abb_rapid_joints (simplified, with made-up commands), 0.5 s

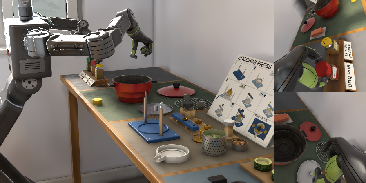R joints 95 56 -78 111 -102 73 -146, 498 -193 235, 0 0 -100, 92 38 0, 30, tips 16 16 107, 16 78 107, 6 43 75, -10 40 66, -21 39 59. L joints 109 81 -117 89 125 -61 -62, 442 416 115, 1 0 -100, -52 86 0, 39, tips 15 -19 124, 24 -73 125, 6 -72 125, -10 -43 56, -22 -42 51. Torso joints 435. Base. Camera -198 -1999 611, 34 90 -27, 94 -35 -1
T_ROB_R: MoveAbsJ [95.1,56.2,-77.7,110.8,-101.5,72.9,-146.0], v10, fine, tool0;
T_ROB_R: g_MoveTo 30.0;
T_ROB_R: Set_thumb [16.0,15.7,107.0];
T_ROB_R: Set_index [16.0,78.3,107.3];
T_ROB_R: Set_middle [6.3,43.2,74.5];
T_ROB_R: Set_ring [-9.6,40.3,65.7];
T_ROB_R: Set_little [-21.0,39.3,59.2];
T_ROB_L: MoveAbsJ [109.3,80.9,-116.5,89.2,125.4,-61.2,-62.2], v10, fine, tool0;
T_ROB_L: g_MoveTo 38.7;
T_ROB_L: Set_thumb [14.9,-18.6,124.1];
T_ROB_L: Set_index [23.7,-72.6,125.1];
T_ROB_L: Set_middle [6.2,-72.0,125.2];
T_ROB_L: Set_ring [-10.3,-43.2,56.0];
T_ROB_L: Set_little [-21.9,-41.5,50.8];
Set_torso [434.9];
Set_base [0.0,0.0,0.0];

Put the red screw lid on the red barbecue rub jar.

T_ROB_R: MoveAbsJ [95.1,56.2,-77.7,110.9,-101.5,73.0,-146.0], v10, fine, tool0;
T_ROB_R: g_MoveTo 30.1;
T_ROB_R: Set_thumb [15.9,15.1,106.7];
T_ROB_R: Set_index [15.8,78.5,107.1];
T_ROB_R: Set_middle [6.3,43.2,74.6];
T_ROB_R: Set_ring [-9.9,40.2,65.2];
T_ROB_R: Set_little [-21.5,39.4,58.5];
T_ROB_L: MoveAbsJ [98.5,60.1,-109.9,62.9,132.1,-98.7,-119.4], v300, fine, tool0;
T_ROB_L: g_MoveTo 23.8;
T_ROB_L: Set_thumb [15.1,-36.1,120.9];
T_ROB_L: Set_index [22.4,-64.1,123.4];
T_ROB_L: Set_middle [6.1,-64.3,123.2];
T_ROB_L: Set_ring [-10.7,-42.7,55.8];
T_ROB_L: Set_little [-21.2,-40.8,51.5];
Set_base [0.2,0.2,0.0];
